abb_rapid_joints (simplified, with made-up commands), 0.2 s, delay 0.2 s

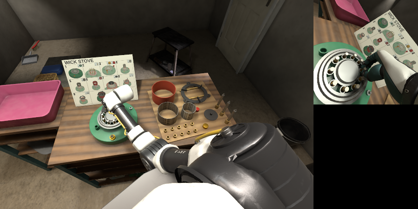R joints 25 -5 75 1 -59 -12, 596 -176 113, 8 -2 -100, 98 19 7, 1, tips 15 38 124, 25 56 125, 6 54 125, -10 43 56, -22 42 51. Torso joints 459. Base. Head -39 52. Camera 50 -50 775, 48 -39 -79, -62 -78 0
MoveAbsJ [24.6,-5.1,75.2,0.6,-58.8,-11.6], v10, fine, tool0;
g_MoveTo 1.3;
Set_thumb [14.7,38.4,124.0];
Set_index [24.5,55.9,125.4];
Set_middle [6.4,53.5,124.8];
Set_ring [-10.3,42.7,55.5];
Set_little [-22.2,42.1,50.6];
Set_torso [459.4];
Set_base [0.0,0.0,0.0];
Set_head [-38.6,51.6];

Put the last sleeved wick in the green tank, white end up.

MoveAbsJ [24.5,-5.1,75.2,0.6,-58.8,-11.6], v10, fine, tool0;
g_MoveTo 18.4;
Set_thumb [14.7,30.2,124.0];
Set_index [23.4,63.5,125.4];
Set_middle [6.4,64.4,124.7];
Set_ring [-10.3,41.7,59.5];
Set_little [-22.2,41.1,53.6];
Set_base [-0.1,-0.1,0.0];
Set_head [-38.5,51.6];
